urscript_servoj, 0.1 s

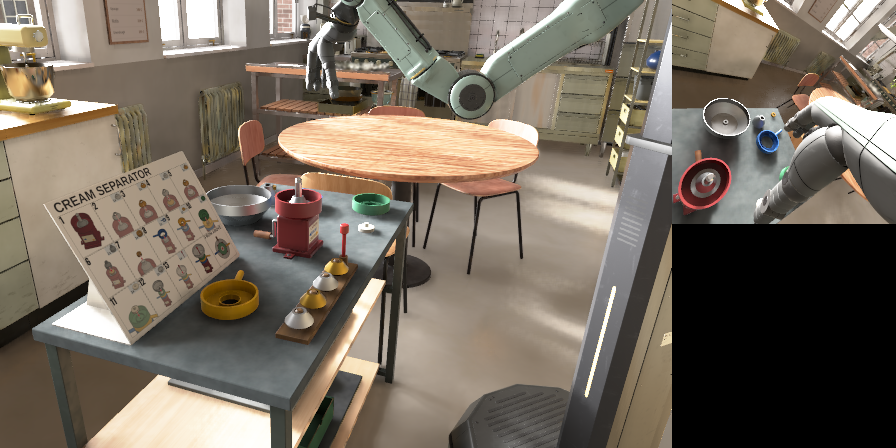R joints -60 44 91 -34 -111 41, 489 521 421, 0 0 -100, 100 0 0, 115, tips 19 -13 148, 27 125 149, 5 126 150, -16 126 145. Torso joints 721. Base. Camera -727 1042 599, 84 -39 -38, -41 -91 3
servoj([-1.0509, 0.7762, 1.5941, -0.5951, -1.9436, 0.7070])
rq_move(0)
set_thumb([0.019, -0.013, 0.148])
set_index([0.027, 0.125, 0.149])
set_middle([0.005, 0.126, 0.150])
set_ring([-0.016, 0.126, 0.145])
set_torso([0.721])
set_base([0.000, 0.000, 0.0000])

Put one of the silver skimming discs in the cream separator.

servoj([-1.0532, 0.7768, 1.5934, -0.5968, -1.9447, 0.7079])
set_base([0.028, 0.001, 0.0971])
